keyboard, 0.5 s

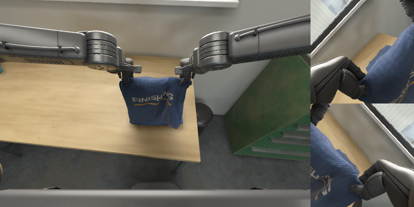R 106 349 357, 0 100 0, -17 0 99, 3, tips 24 24 104, 18 42 105, 4 36 104, -10 35 100, -23 40 92. L -96 348 358, 0 100 0, -13 0 -99, 6, tips 7 -22 104, 18 -40 105, 3 -41 107, -11 -41 103, -23 -40 92. Base. Head 0 54. Camera 1428, 0 81 58, 100 0 0

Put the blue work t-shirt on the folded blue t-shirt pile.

R> f31 w27 i2 j1 x3 L> f31 w27 i2 x6
